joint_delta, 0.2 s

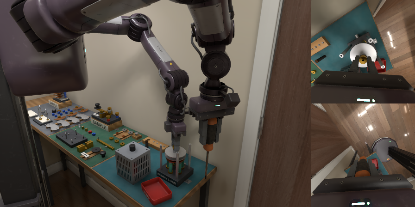R joints 115 53 -127 115 -69 7 -123, 431 -250 334, 0 0 -100, -100 -1 0, 29. L joints 86 5 -129 79 -51 3 -18, 455 26 145, 0 0 -100, -8 -100 0, 24. Torso joints 945. Base. Camera 116 -721 647, 30 88 -36, 94 -33 -1

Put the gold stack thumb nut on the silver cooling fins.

R500501500500500500499471 L497498501497498499230477 B500500500
